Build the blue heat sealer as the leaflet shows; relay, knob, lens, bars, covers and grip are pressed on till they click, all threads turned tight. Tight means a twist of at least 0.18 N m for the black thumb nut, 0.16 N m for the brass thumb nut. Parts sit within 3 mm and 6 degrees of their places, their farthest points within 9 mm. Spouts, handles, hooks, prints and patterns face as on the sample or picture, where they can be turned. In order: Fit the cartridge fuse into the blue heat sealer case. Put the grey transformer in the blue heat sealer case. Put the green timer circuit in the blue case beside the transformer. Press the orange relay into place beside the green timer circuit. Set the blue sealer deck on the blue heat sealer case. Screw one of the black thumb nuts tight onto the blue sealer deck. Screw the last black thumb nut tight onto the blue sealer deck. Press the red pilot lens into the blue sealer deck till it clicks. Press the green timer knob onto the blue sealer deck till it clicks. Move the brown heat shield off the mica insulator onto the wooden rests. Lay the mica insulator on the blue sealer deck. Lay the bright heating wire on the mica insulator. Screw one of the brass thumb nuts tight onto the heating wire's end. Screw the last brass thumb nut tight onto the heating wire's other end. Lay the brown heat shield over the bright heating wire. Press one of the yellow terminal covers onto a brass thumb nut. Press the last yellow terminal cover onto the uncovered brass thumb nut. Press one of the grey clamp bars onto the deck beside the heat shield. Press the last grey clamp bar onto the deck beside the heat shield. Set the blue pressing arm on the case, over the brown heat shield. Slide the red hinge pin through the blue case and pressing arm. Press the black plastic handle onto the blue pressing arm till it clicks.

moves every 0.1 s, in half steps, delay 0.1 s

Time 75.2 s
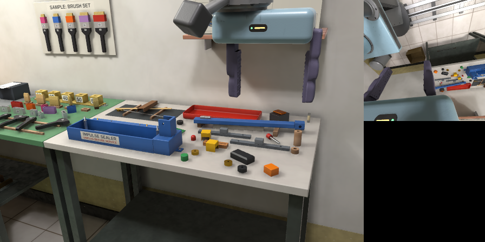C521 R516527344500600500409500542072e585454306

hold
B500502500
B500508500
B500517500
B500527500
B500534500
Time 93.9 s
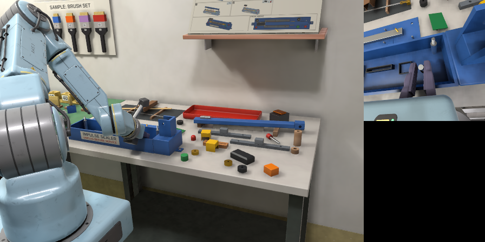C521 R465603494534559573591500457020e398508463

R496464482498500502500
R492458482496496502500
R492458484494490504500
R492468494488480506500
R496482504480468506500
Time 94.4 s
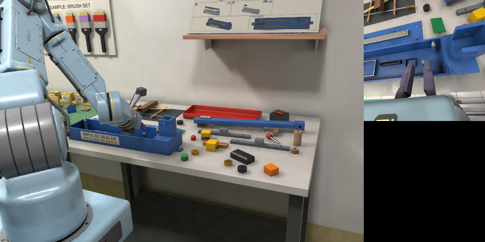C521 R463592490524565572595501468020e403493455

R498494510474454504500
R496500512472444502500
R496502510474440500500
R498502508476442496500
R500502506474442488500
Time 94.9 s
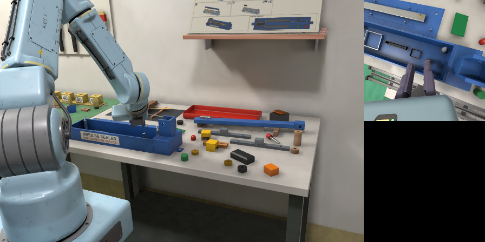C521 R462592492492580560599499515020e423483451

R500504506472442478500
R502504504472444472500e492502502
R502504504470446472500
R504504504468444474500
R504504504466442474500
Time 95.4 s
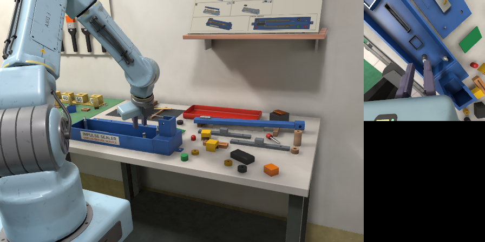C521 R463593494488595529575489565020e422484452

R504504502466446476500e462530520
R504502502468454480500
R506502502476466484500
R504502502484478488500
R502502500490490494500
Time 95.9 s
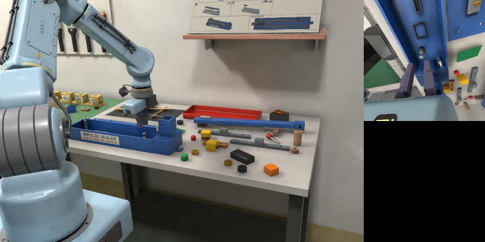C521 R464593495500600501543499590020e414491456

hold
R502500500500500500500
R500500500
R500502500
R498516500
R498532502500500498500
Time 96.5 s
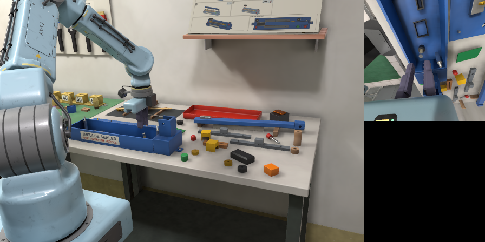C521 R464595495500600500543500590020e414492457

R498542502
R498544500502500498500
R498534496
R500520496
R500510498
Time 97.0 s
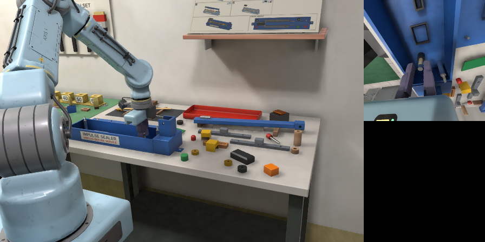C521 R464604495501600501543499590020e415497461

hold
hold
R500498500500500500480
R500500500
hold
hold
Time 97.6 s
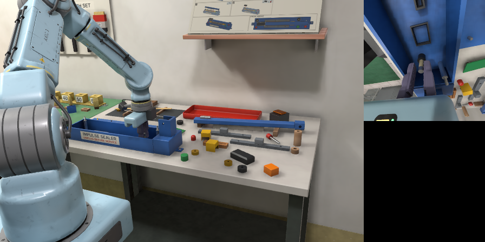C521 R464605495501600501543499590009e415497461

hold
hold
hold
hold
R500508502
R500518502
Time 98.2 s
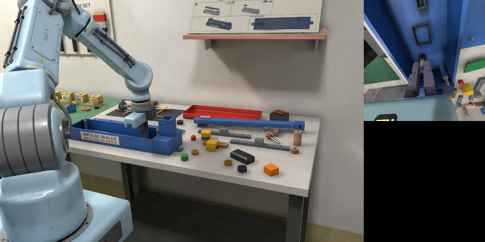C521 R464605494501600501543499590008e415498461

R502526502
R502526502
R500520502
hold
hold
R500510502
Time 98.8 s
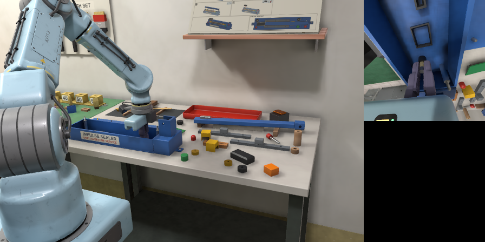C521 R464607494501600501543499590008e415499462

R500502502
R500500502
hold
hold
R500500502500500500510
R500500502500500500506
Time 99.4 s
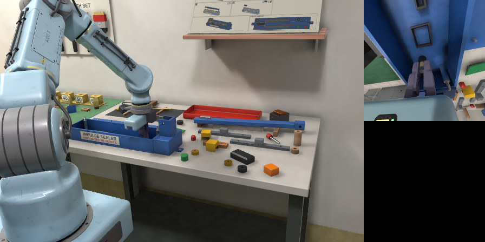C521 R464607495501600500543499590011e415499462

hold
hold
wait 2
R502496500
R502488502
R502472504
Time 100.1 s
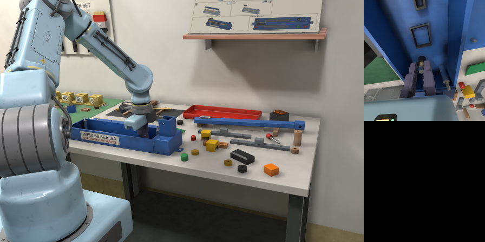C521 R464606495501600500543499590014e415498462

R502458504
R508450508502492498500
R516446516502480496500
R536442534502456492500e518478486
R554444548504434488500e536484494
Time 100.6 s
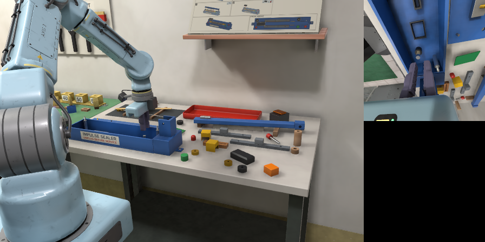C521 R468592499504600502526497596014e416491457

R562456554502418484500
R560470554502410480500
R554484550500408478500
R546496540496412478500
R542500538494414476500
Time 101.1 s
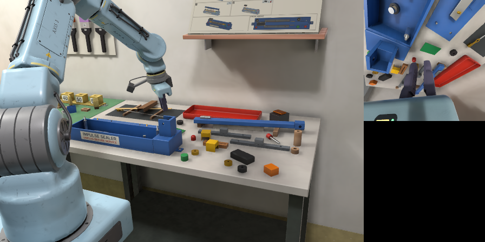C521 R484584512517598511446500584014e430489457

R542502538494416476500
R542500538490416474500
R544500538488416472500
R542500538486418472500
R542500536484420470500
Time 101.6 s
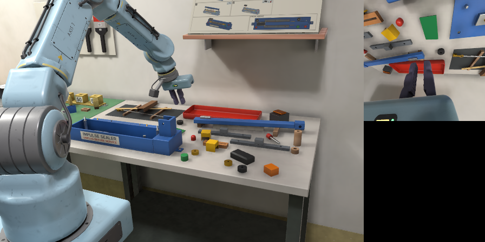C521 R495584522528594518406523527014e441492458

R542500538482418468500
R542500538480420468500
R546500538478422466500
R544500538478424464500
R546500540474420460500
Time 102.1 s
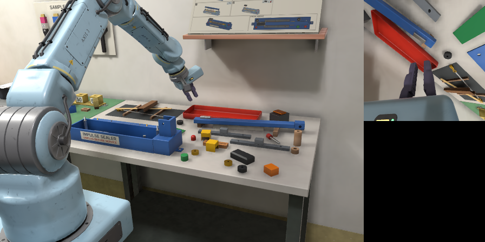C521 R507584532540588526427547451014e450498461

R548498540470420458500
R548498540468422458500e524534514
R546500540468428458500e524536514
R544508542466432458500e528546516
R548520542466434458500
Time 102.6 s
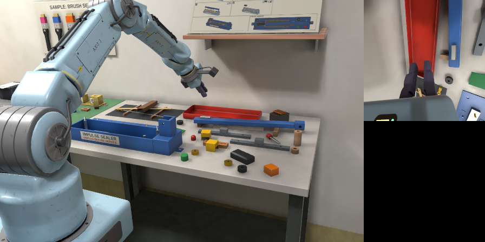C521 R519584543551579533499539408014e458508464

R554540546466438460500
R556556548468444462500
R544556540476460470500
R528540526484474480500
R512518512494488490500
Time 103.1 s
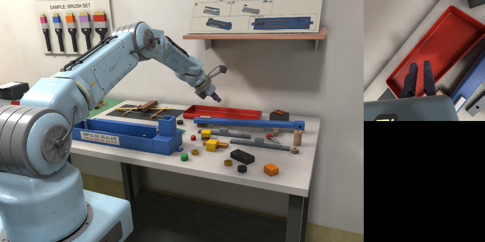C521 R533595555558572538551504414014e467530469

R506506502498496498500
hold
R500500500
hold
B500493500
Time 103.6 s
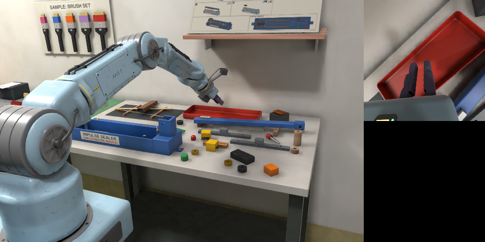C521 R534597555559571539555501416014e468531469

B500482500
B500469500
B501458500
B501449500
B500442500
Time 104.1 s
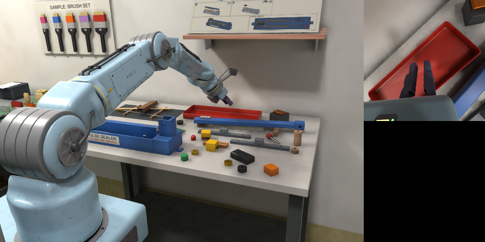C521 R547597550559571539555501416014e485531461

B500440500
B500440500
B500442500
B500447500
B500457500
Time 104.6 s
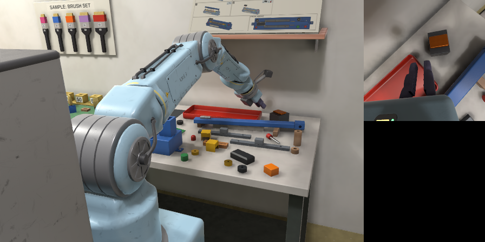C521 R577597535558571539555501416014e514531448

B500467500
B500479500
B500491500
hold
hold
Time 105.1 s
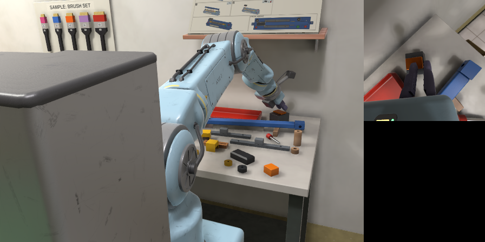C521 R589597530558571539555501416014e523531443

hold
hold
hold
R500502500500500500540
R500506500500502500540
R502510502500504500540
